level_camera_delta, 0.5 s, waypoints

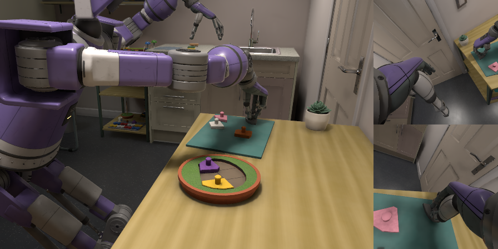R 234 346 1027, 0 100 0, 77 0 64, 6, tips 15 36 124, 24 58 126, 6 57 126, -10 40 65. L 81 102 1320, 0 100 0, -100 0 7, 96, tips 15 12 123, 21 -106 124, 4 -106 125, -13 -107 122. Base. Camera 381, 0 35 94, 100 -1 0

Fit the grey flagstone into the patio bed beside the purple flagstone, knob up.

R498459494500500500494t501503499i499498499m500500500r500500499 L500500500 B500500500
